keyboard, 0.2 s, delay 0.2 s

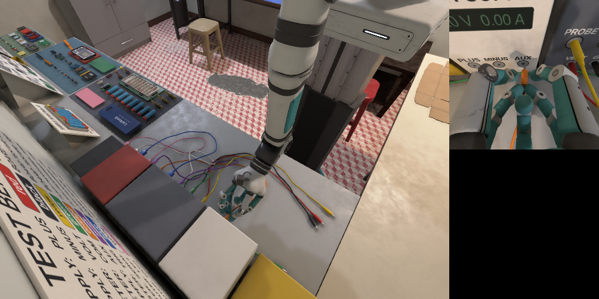R 2 618 227, -53 61 -60, -12 64 76, 23, tips 0 -29 147, 27 -9 146, 5 6 147, 12 -17 93, -8 -3 147. Base. Camera 669, -2 80 60, 100 3 0

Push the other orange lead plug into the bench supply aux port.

> a1 f1 s2 x2
